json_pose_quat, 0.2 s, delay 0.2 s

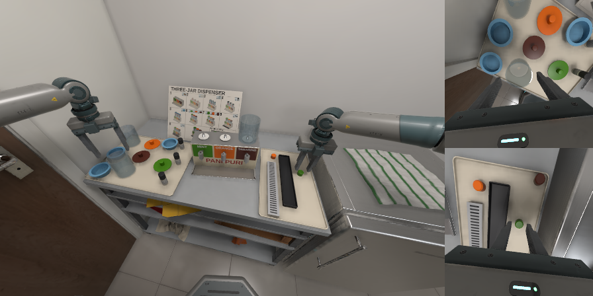R 599 -354 50, 0 0 -100, -16 -99 0, 41. L 586 492 144, 0 0 -100, 44 -90 0, 99. Base. Head 2 42. Camera 139 4 582, 74 3 -67, 4 -100 0
{"right": {"position": [0.599, -0.354, 0.050], "rotation": [0.001, 0.997, -0.083, 0.000], "gripper": 0.041}, "left": {"position": [0.586, 0.492, 0.144], "rotation": [0.001, 0.974, 0.225, -0.002], "gripper": 0.099}, "base": [0.000, 0.000, 0.000], "head": [0.036, 0.734]}

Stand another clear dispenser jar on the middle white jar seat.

{"left": {"position": [0.586, 0.493, 0.131], "rotation": [-0.001, 0.974, 0.227, -0.001]}}
